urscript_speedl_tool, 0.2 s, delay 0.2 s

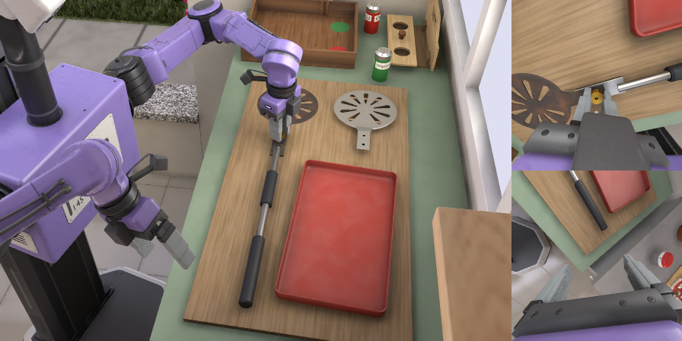R -158 783 589, 42 90 -7, 76 -40 -51, 94. L 51 927 1056, 0 100 0, -62 0 -79, 22. Camera 969, -1 71 71, 100 1 0

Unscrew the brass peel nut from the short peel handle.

speedl(in_tool([0.000, 0.000, 0.000, 0.00, 0.00, 0.00]), a=5) # right
rq_move(0) # right
speedl(in_tool([0.000, 0.000, 0.000, 0.00, 0.00, 1.31]), a=5) # left
rq_move(154) # left
